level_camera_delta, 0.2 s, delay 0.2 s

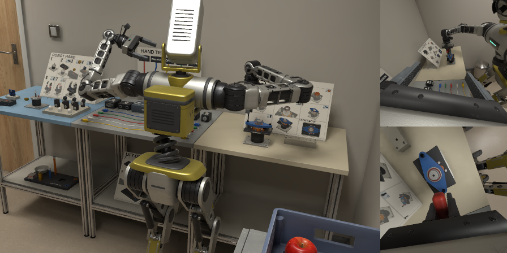R 302 545 1721, 1 100 0, -59 0 -81, 17. L -187 299 1843, 95 28 -16, -27 43 -86, 110. Base. Camera 704, 1 35 94, 100 -3 0

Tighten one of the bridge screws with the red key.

R500495500500491500483 L500500500 B500500500
